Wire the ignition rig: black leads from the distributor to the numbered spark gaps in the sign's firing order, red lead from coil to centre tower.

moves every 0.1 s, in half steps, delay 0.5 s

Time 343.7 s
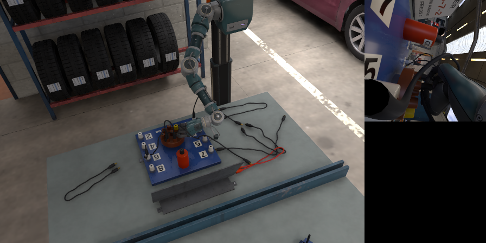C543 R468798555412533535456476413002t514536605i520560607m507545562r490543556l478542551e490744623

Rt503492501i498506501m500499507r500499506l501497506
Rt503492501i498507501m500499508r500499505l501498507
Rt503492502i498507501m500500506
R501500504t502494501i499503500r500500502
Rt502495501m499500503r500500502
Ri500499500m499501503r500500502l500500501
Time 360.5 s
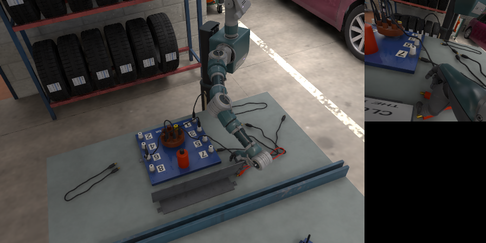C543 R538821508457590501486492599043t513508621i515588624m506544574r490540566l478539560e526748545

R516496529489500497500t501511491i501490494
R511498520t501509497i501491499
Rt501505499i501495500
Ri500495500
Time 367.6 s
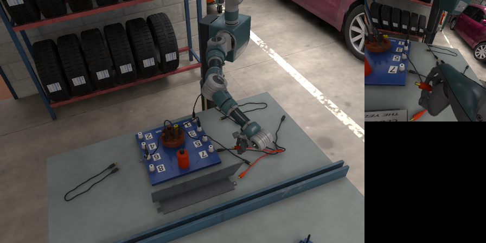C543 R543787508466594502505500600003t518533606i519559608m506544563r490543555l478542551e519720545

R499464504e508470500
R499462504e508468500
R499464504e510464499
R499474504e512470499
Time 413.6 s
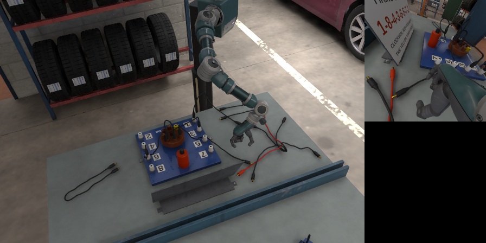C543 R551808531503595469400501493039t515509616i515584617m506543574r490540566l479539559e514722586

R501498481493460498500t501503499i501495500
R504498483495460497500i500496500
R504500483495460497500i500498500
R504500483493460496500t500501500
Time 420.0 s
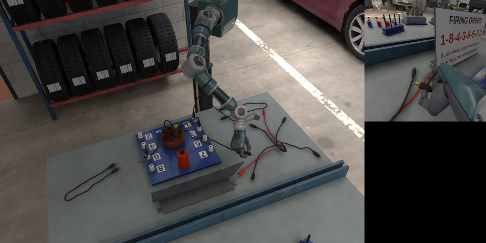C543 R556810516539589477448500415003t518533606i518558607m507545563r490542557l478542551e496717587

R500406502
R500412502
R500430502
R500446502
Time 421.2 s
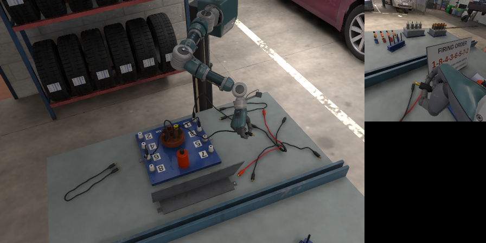C543 R556774516539589477448501414003t518533606i518558607m507545562r490542556l478542551e482706589

R499500504
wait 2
R499498504
Rt502517490i503485493r500501499 B500500499
B500500493
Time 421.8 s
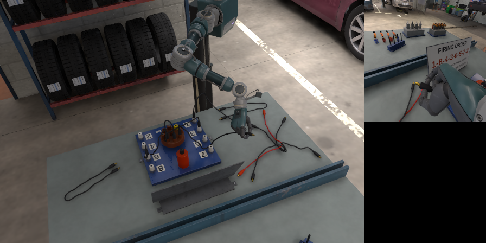C543 R556775516539589477448501414003t518533606i518558607m507545562r490542556l478542551e482706589

B500500481
B500500465
Rt502516490i503484490 B501500451
B501499439
B501499430
B500499424
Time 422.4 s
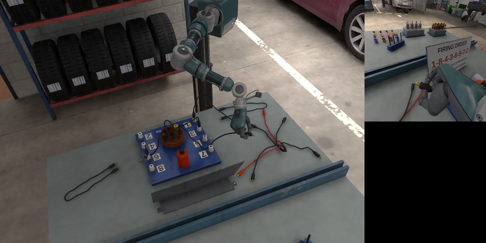C543 R555775516539589477448501415003t517534606i518559608m507545562r490543556l478542551e482706590

B500500420
B501500420
B501500422
B501499427
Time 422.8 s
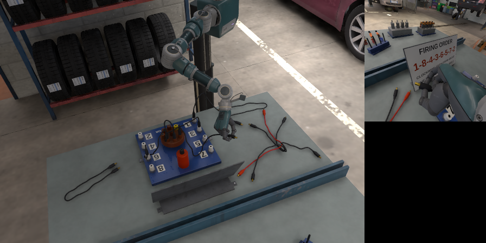C543 R531775514535589472438500422003t517534605i520559608m507545562r490543556l478542551e467706596

B500499435
B500500445
R501498504500500502500 B500500457
R503498503 B501500471
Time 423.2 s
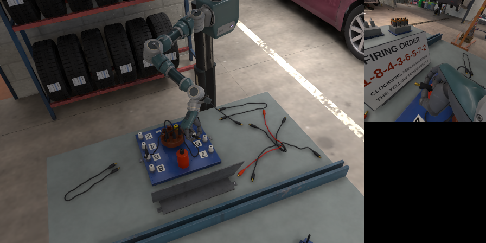C543 R488775517529589465422501437003t517534605i520559608m507545562r490543556l478542551e444706611

Rt502515492 B501500486
hold
hold
hold
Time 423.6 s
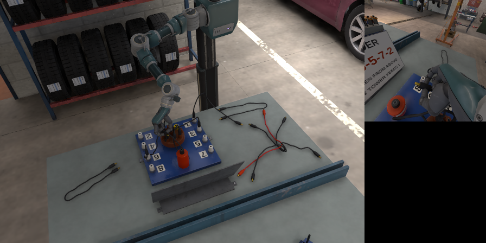C543 R453775527522589461412501453003t517534605i520559608m507545562r490543556l478542551e427706628

hold
hold
hold
hold
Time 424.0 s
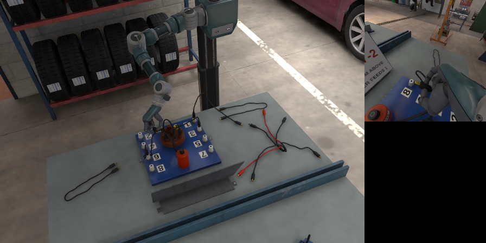C543 R443775531519590460409500458003t519534605i520559608m507545562r490543556l478542551e423706633

R510476508
R518454512497500497500
R526430520489504488500
R529420526480506478500
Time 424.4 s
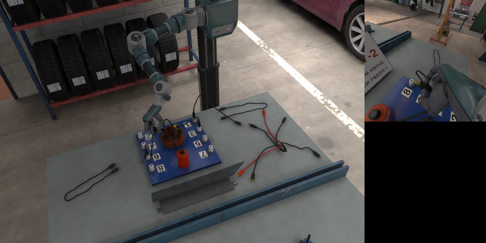C543 R443775531519590460409500458003t519534605i520559608m507545562r490543556l478542551e423706633

R534414528475508473500
R535412530474508470500
R537414530476508469500
R535418530477508467500
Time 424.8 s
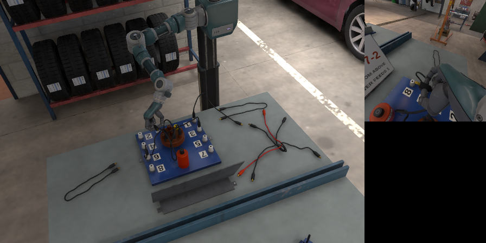C543 R446769532520589459409501458003t519534605i520559608m507545562r490543556l478542551e422705634

R533424531477510467500
R531428531477510467500
R529432532479508466500
R527436532481508466500
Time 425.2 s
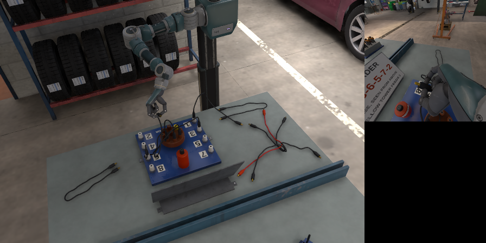C543 R452752537533575443408511462003t518534605i520559608m507545562r490543556l478542551e417702643

R522442531482510463500
R522446531482510463500
R520450530484508463500e490504534
R520454530486508462500e491506531
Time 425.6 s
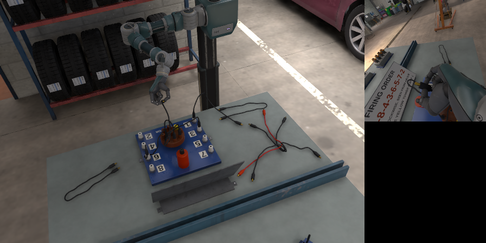C543 R459736542543556430410526466003t518534605i520559608m507545562r490543556l478542551e414701651

R516460529488508462500e491506531
R513464528488508462500e492504533
R511470526490508461500e493504531
R510474524492508461500t503515492i501483489e495506530
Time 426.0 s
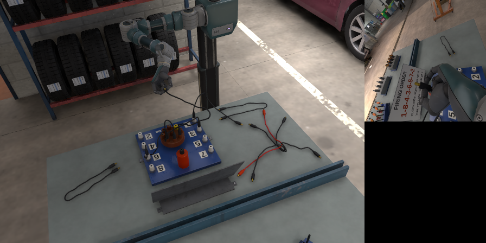C543 R463724548550535421417544467003t518534605i520559608m507545562r490543556l478542551e411700658

R508478523494508460500
R505482521496506460500
R505488519498506461500
R503492518500508461500
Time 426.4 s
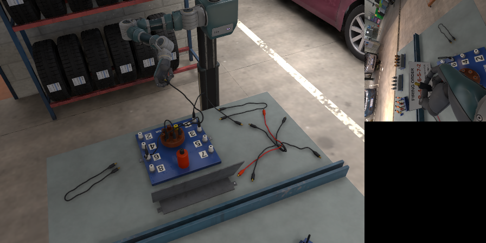C543 R466715553552514416429562467003t518534605i520559608m507545562r490543556l478542551e410701664

R500498516500508461500
R498502515502506460500e499514527
R495506514502506460500
R495508512504508460500
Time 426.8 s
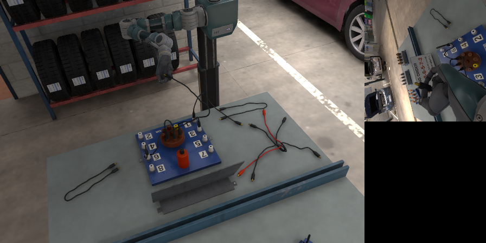C543 R467711557549497413447578468003t518534605i520559608m507545562r490543556l478542551e409702669

R492512510506508459500
R492516508506508459500
R490518509507508461500
R490520509507506461500
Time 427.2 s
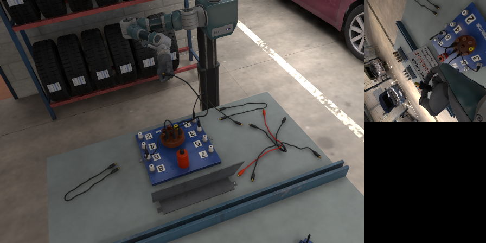C543 R466710559541485410469590471003t518534605i520559608m507545562r490543556l478542551e408703674

R487524507509508461500
R487526505509508461500e503514518
R486528503509508463500e503518518
R486530503509508463500
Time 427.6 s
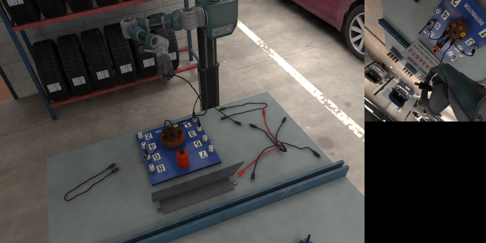C543 R464713561531478407494597475003t518534605i520559608m507545562r490543556l478542551e408706678

R486532503511508462500
R484534502510508460500
R482536501510510460500t504515493i502483489
R482540501511510462500
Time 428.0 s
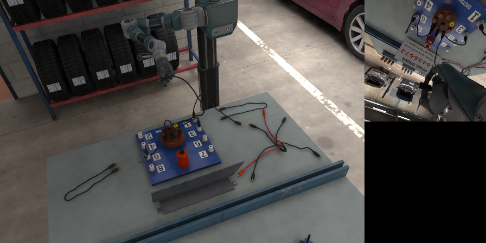C543 R460717562519476405520596480003t518534605i520559608m507545562r490543556l478542551e408708682

R482542501511510462500
R479544499511510462500t503516491i504484490
R479546497511510462500
R479548497511510464500
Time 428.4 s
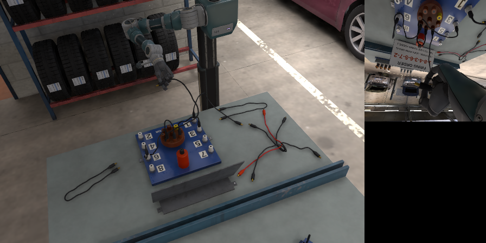C543 R456724562507479403544588484003t518534605i520559608m507545562r490543556l478542551e409710685

R481548499512508466500
R481546499510508466500
R478550495511512468500e503528497
R476556494512512466500e513588511
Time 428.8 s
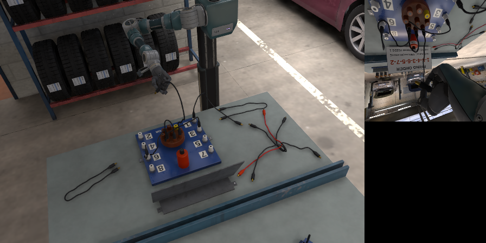C543 R451733561496486401565575486003t520533606i518558607m507545562r490543556l478542551e409712687

R477560491511512462500e522614513
R475566492511512462500
R471572491511512462500t500516492i503485491
R466576488511512462500
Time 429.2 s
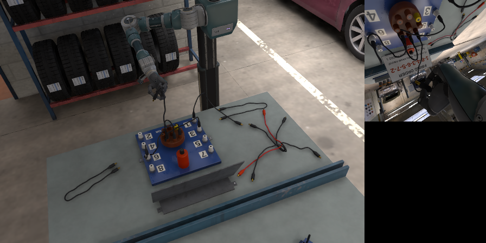C543 R445743560487495401580558486003t520533606i518558607m507545562r490543556l478542551e408707686

R463582485511514464500
R460588481511514464500
R457594476511514464500e555594472
R453596471510514466500e573606461
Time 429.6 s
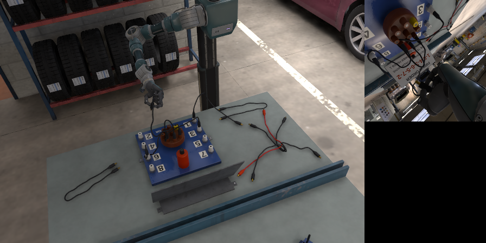C543 R438757558478507403591537483003t520533606i518558607m507545562r490543556l478542551e412724688

R458588465508514473500e577598447
R465576461505510480500e570574435
R474556461503506489500e551546433
R479538466e534526440
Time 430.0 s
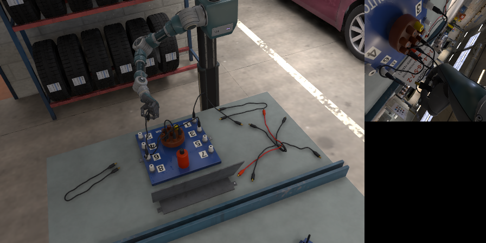C543 R430775555473521406596514476003t519533606i519558607m507545562r490543556l478542551e419742686

R488518478e519512460
R496504493
hold
hold
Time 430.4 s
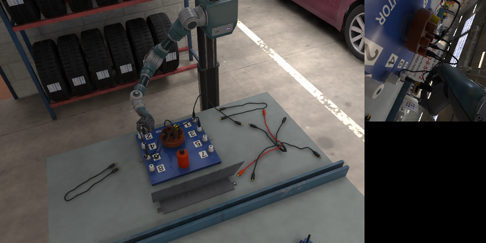C543 R421793548471530409595498469003t519533606i519558607m507545562r490543556l478542551e433761677

hold
R500498502
hold
R500498502500504500500
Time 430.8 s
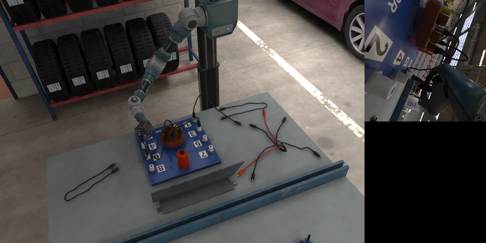C543 R419797544471531410595497468003t519533606i519558607m507545562r490543556l478542551e438765669

R500500502502508500500
R500502502501516498500
R498504500503522497500
R500504502503524497500t502516491
R500502502502522500500
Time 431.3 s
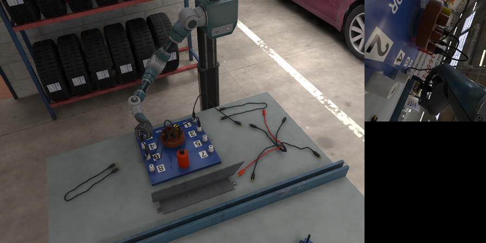C543 R419797544470531410595498468003t519533606i519558607m507545562r490543556l478542551e438765669

R502502501502518500500
R502502501502514500500
hold
R502500501500504500500
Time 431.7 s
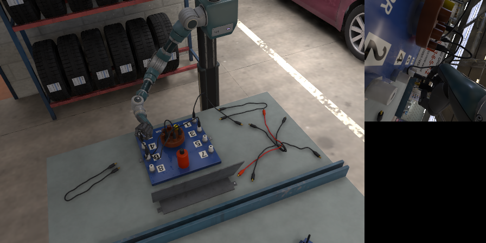C543 R418798544461534415590497457003t518533606i519558607m507545562r490543556l478542551e439766671

hold
hold
hold
hold
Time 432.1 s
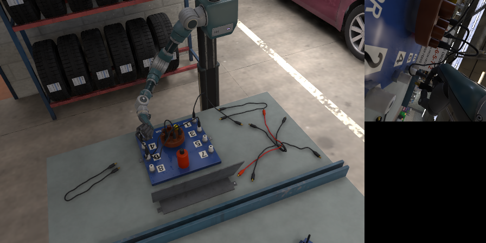C543 R418799544451535420585497447003t518533606i519558607m507545562r490543556l478542551e442768672

hold
R502496501
R504494501
hold
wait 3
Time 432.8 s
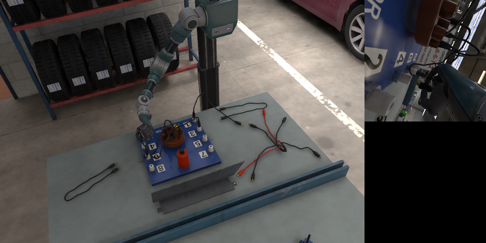C543 R418799544450535421584497446003t518533606i519558607m507545562r490543556l478542551e443769672

R501504504502496500500
R500508506502492500500
R500508506502490500500
R501508506502490500500e496494491
R501506506e494494493
R500506506e497498497
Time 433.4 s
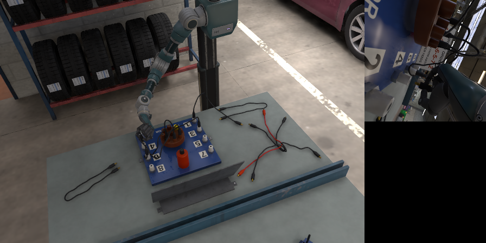C543 R418799544450535421584497446003t518533606i519558607m507545562r490543556l478542551e443769672

R501506506
hold
hold
hold
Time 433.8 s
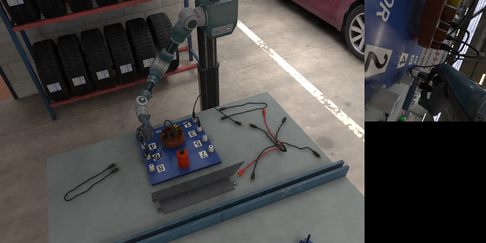C543 R418801544456537418587498451003t518533606i519558607m507545562r490543556l478542551e443769671

hold
hold
hold
hold
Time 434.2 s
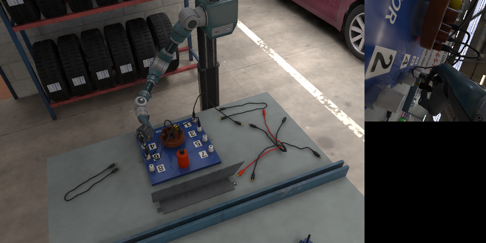C543 R418802545456537418588498452003t518533606i519558607m507545562r490543556l478542551e442768671

R501484504
R501472504
R501474504
hold
R502498501
hold
Rt502516490
hold
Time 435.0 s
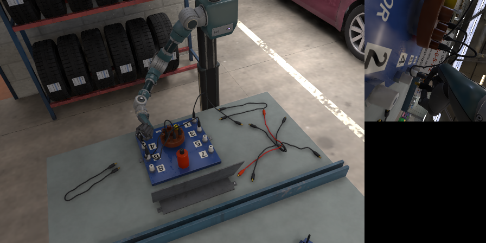C543 R418799545456537418588498452003t518533606i519558607m507545562r490543556l478542551e441767672

hold
hold
hold
Re501508498
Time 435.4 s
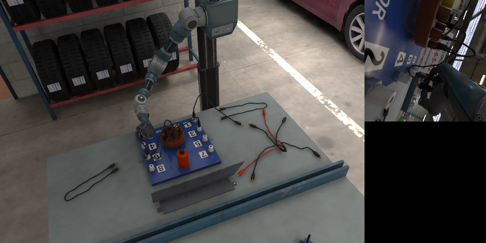C543 R418799545456537418588498452003t518533606i519558607m507545562r490543556l478542551e440767672

R501496504e496512499
Re490514501
R500494502e484514502
Re482516503
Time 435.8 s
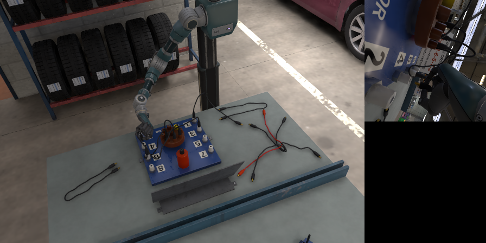C543 R418799545456537418588498452003t519534606i519558607m507545562r490543556l478542551e440767673

Re478518503
Re476518504
Re476520504
R503496503e476520504
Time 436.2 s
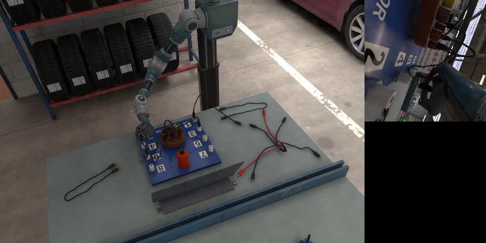C543 R418799545456537418588498452003t519534606i519558607m507545562r490543556l478542551e439768673

Re476520502
Re476520502
Re477520500
R502500501e479522499
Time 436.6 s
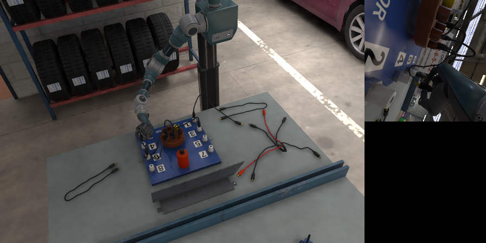C543 R418799545456537418588498452003t519534606i519558607m507545562r490543556l478542551e435772674

R502498501e481522499
Re483522498
Re487520497
R503500503e491520498
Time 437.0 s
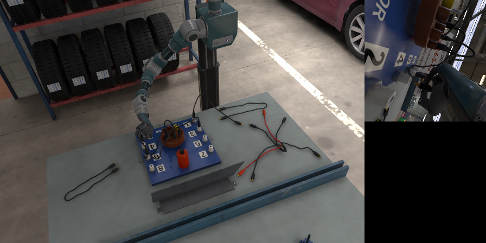C543 R418798545456537418588498452003t519534606i519558607m507545562r490543556l478542551e429775676

Re493516498
Re495514497
Re495512497
R500500502
